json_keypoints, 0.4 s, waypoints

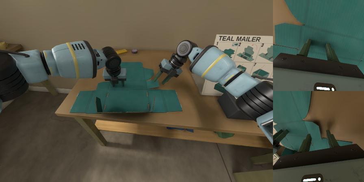R 664 -135 40, 0 44 -90, 3 -90 -44, 48. L 658 109 17, 25 1 -97, 2 -100 0, 47. Base. Head 0 48. Camera 224 -1 437, 67 0 -74, 0 -100 0
{"right": {"points": [664.9, -188.1, 147.8, 663.5, -104.2, 55.5, 665.3, -165.4, 25.1]}, "left": {"points": [627.9, 108.5, 133.0, 658.7, 75.6, 16.8, 657.3, 143.0, 16.8]}, "base": [0.0, 0.0, 0.000], "head": [0.001, 0.836]}

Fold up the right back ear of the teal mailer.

{"right": {"points": [665.4, -162.7, 135.2, 663.7, -77.9, 43.6, 665.5, -138.9, 12.7]}, "left": {"points": [628.4, 108.7, 123.3, 657.9, 75.1, 6.9, 657.4, 142.6, 6.9]}, "base": [0.0, 0.1, 0.000]}
